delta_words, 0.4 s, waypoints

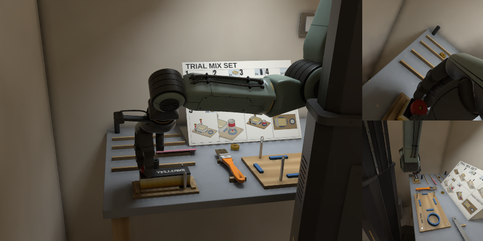R -84 399 778, -3 100 0, -26 0 97, 24, tips 20 33 149, 31 76 150, 8 76 150, -13 52 67. Base. Camera 472, 0 33 94, 100 -1 0

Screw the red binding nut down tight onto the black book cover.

R near 1 ccw 28 open 11t500493500i500507500m500508500r500499502 B500500500
